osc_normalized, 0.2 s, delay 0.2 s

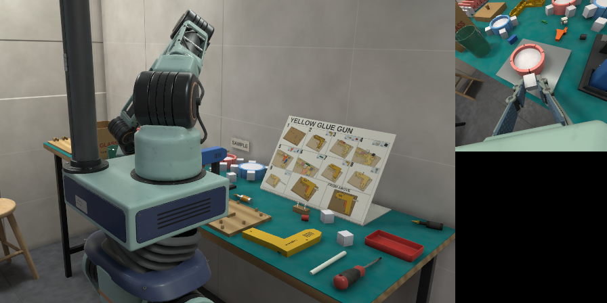R 308 540 74, 54 46 -70, 64 -77 0, 27. Base. Camera -406 -627 520, 67 70 -26, 73 -68 2

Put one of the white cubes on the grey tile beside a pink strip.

[-0.004, -0.003, -0.078, 0.000, 0.000, 0.000, 0.63, 0.000, 0.000, 0.000]
